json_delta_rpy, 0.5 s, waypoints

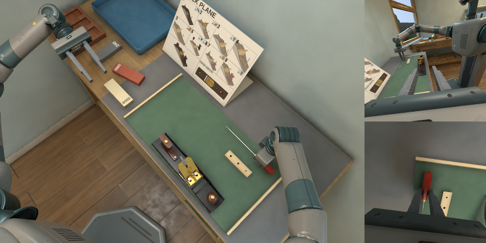R 712 -322 27, 0 1 -100, -97 25 0, 23. L 572 319 249, -25 -93 -29, -97 26 0, 48. Base. Camera 324 -221 1012, 32 23 -92, 57 -82 0

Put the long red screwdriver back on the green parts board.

{"right": {"position": {"x": -0.5, "y": 0.9, "z": -5.6}, "grip": 0.10}, "left": {"position": {"x": -0.3, "y": 0.4, "z": 0.3}, "rotation": {"roll": 0.0, "pitch": -0.1, "yaw": 0.0}}}
